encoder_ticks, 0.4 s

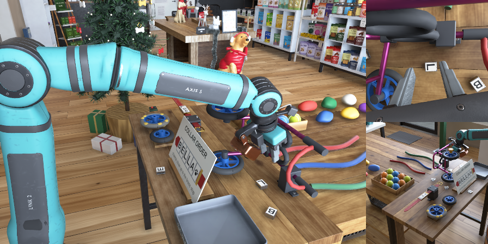R joints -7 2 105 12 55 160, 728 119 132, 30 21 -93, 38 -92 -9, 40. Camera 378 -570 598, 11 89 -44, 99 -13 -1
1971,2067,3239,2189,2671,3865,40

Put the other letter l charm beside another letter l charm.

1969,2064,3356,2225,2522,3894,40
